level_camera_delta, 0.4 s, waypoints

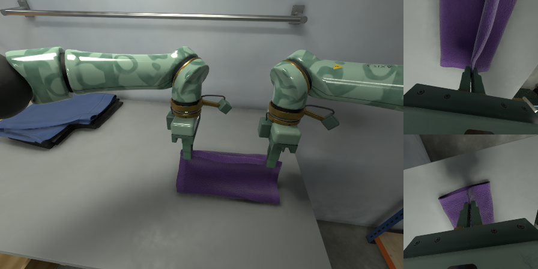R 171 352 317, -1 100 -10, -14 -10 -99, 4. L -35 354 346, -2 100 -9, -14 -10 -99, 5. Base. Head 8 40. Camera 1252, 0 64 77, 100 0 0

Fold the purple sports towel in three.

R503529530491500501497 L502529530492500501497 B500500500
